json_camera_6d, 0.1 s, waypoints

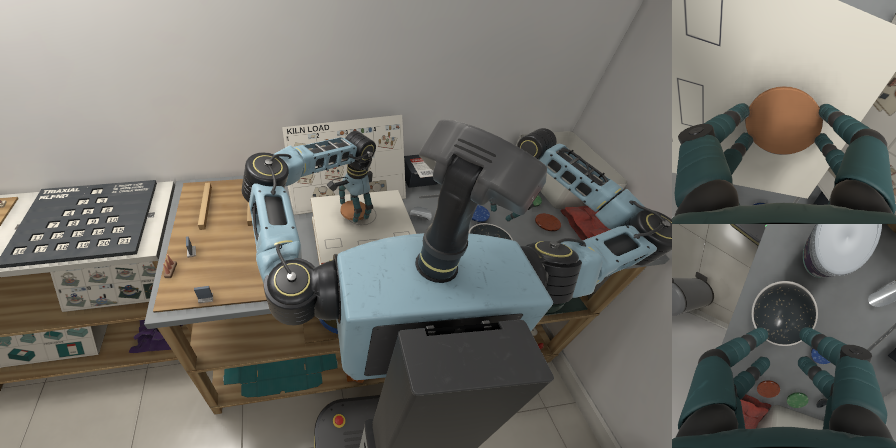R 492 -42 1071, -2 70 71, -63 -56 53, 32, tips 19 -24 131, 19 24 131, -19 24 131, -19 -24 131. L 57 -50 1140, -3 71 71, -43 -65 63, 70, tips 19 43 131, 19 -43 131, -19 -43 131, -19 44 131. Base. Camera 918, 2 -70 -72
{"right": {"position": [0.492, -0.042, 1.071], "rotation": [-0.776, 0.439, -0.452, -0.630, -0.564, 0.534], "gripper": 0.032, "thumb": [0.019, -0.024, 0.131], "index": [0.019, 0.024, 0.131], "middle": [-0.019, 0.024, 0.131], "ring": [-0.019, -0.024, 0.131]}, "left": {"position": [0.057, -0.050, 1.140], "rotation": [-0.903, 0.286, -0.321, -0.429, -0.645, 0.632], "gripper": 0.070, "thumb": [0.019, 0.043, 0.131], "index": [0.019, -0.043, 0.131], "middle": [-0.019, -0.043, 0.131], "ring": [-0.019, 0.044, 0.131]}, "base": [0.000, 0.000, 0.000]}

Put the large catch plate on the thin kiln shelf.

{"right": {"position": [0.491, -0.042, 1.071], "rotation": [-0.776, 0.439, -0.452, -0.630, -0.564, 0.534], "gripper": 0.033, "thumb": [0.019, -0.025, 0.131], "index": [0.019, 0.024, 0.131], "middle": [-0.019, 0.025, 0.131], "ring": [-0.019, -0.025, 0.131]}, "left": {"position": [0.079, -0.043, 1.159], "rotation": [-0.908, 0.286, -0.305, -0.418, -0.654, 0.631], "gripper": 0.056, "thumb": [0.018, 0.031, 0.130], "index": [0.019, -0.025, 0.130], "middle": [-0.019, -0.025, 0.130], "ring": [-0.019, 0.026, 0.130]}, "base": [0.000, 0.000, 0.000]}
